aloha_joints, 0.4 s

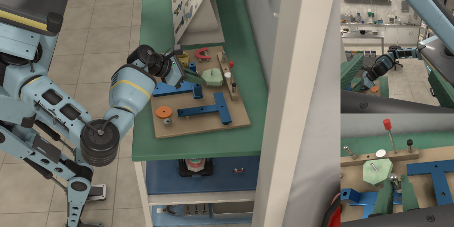R joints 91 44 -73 123 25 -73 -115, 573 -134 91, 79 19 -58, 24 -97 1, 14. L joints 87 38 -1 111 -47 82 -26, 372 193 448, -14 -99 -7, -97 15 -18, 110. Torso joints 408. Camera 514 -1193 990, -3 71 -70, 100 -3 -6
[1.514, 0.656, -0.023, 1.940, -0.829, 1.435, -0.447, 1.00, 1.588, 0.761, -1.279, 2.142, 0.438, -1.269, -2.001, 0.13, 0.408]

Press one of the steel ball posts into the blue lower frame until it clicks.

[1.514, 0.656, -0.023, 1.940, -0.829, 1.435, -0.447, 1.00, 1.560, 0.760, -1.293, 2.130, 0.401, -1.246, -1.992, 0.00, 0.408]
